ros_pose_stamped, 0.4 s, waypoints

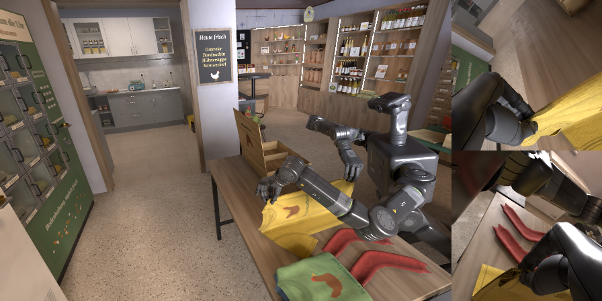R 250 124 983, -5 12 -99, -35 93 13, 0, tips 8 36 124, 17 49 125, 3 53 126, -13 48 122, -28 49 109. L 614 337 982, 8 6 -99, -62 79 0, 0, tips 14 -34 125, 19 -49 125, 4 -48 126, -12 -46 121, -28 -88 110. Base. Camera 596 1067 1543, 24 -88 -42, -97 -24 -6
right_pose: {position: {x: 0.2496, y: 0.1243, z: 0.9833}, orientation: {x: 0.179, y: -0.982, z: -0.065, w: 0.014}}
right_gripper: {position: 0.0000}
right_thumb: {thumb_x: 0.0085, thumb_y: 0.0360, thumb_z: 0.1244}
right_index: {index_x: 0.0173, index_y: 0.0490, index_z: 0.1249}
right_middle: {middle_x: 0.0030, middle_y: 0.0527, middle_z: 0.1265}
right_ring: {ring_x: -0.0130, ring_y: 0.0481, ring_z: 0.1221}
right_little: {little_x: -0.0276, little_y: 0.0492, little_z: 0.1094}
left_pose: {position: {x: 0.6144, y: 0.3374, z: 0.9819}, orientation: {x: -0.327, y: 0.944, z: 0.018, w: 0.048}}
left_gripper: {position: 0.0000}
left_thumb: {thumb_x: 0.0142, thumb_y: -0.0341, thumb_z: 0.1249}
left_index: {index_x: 0.0187, index_y: -0.0491, index_z: 0.1250}
left_middle: {middle_x: 0.0036, middle_y: -0.0482, middle_z: 0.1255}
left_ring: {ring_x: -0.0121, ring_y: -0.0464, ring_z: 0.1215}
left_little: {little_x: -0.0278, little_y: -0.0882, little_z: 0.1096}
base: {forward: 0.0000, left: 0.0000, turn_left: 0.000}

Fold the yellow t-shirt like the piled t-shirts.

right_pose: {position: {x: 0.2486, y: 0.1262, z: 0.9850}, orientation: {x: 0.177, y: -0.982, z: -0.067, w: 0.014}}
right_thumb: {thumb_x: 0.0177, thumb_y: 0.0623, thumb_z: 0.1140}
right_index: {index_x: 0.0199, index_y: 0.0348, index_z: 0.1190}
right_middle: {middle_x: 0.0048, middle_y: 0.0450, middle_z: 0.1223}
right_ring: {ring_x: -0.0124, ring_y: 0.0468, ring_z: 0.1220}
right_little: {little_x: -0.0275, little_y: 0.0492, little_z: 0.1094}
left_pose: {position: {x: 0.6142, y: 0.3385, z: 0.9825}, orientation: {x: -0.328, y: 0.943, z: 0.019, w: 0.048}}
left_gripper: {position: 0.0001}
left_thumb: {thumb_x: 0.0174, thumb_y: -0.0598, thumb_z: 0.1150}
left_index: {index_x: 0.0195, index_y: -0.0346, index_z: 0.1193}
left_middle: {middle_x: 0.0048, middle_y: -0.0428, middle_z: 0.1223}
left_ring: {ring_x: -0.0121, ring_y: -0.0472, ring_z: 0.1215}
left_little: {little_x: -0.0277, little_y: -0.0892, little_z: 0.1095}
